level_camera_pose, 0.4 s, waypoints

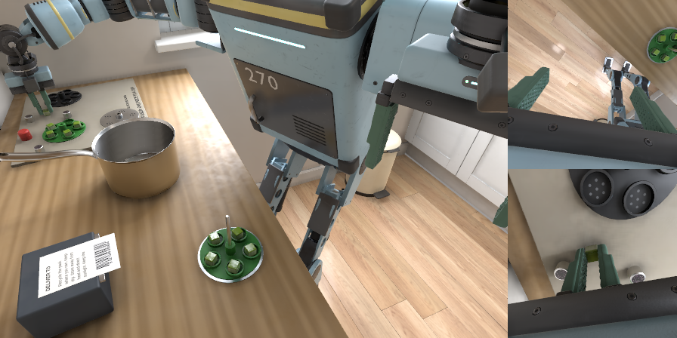R -653 477 873, 0 100 1, 85 -1 52, 16. L 172 203 226, 0 100 0, -74 0 67, 110. Base. Camera 506, -1 64 77, 100 1 0
R337619468500600501585499552016 L543551307500600500426500567110 B500500500

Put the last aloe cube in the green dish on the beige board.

R338615468500600501585499552015
